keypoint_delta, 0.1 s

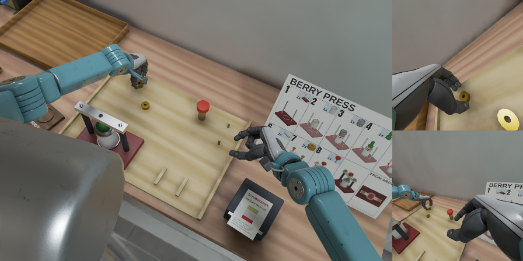R 137 735 402, -71 67 23, 31 0 95, 15, tips 15 25 125, 15 68 126, 7 44 74. L -143 921 746, 0 100 0, -28 0 -96, 39, tips 15 -20 124, 21 -74 125, 4 -74 126. Camera 960, 4 86 51, 100 -5 0

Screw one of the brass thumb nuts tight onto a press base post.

R500500500499500496501500504t500500500i500500500m499500500 L501514499498500496501500505t500500500m500501499
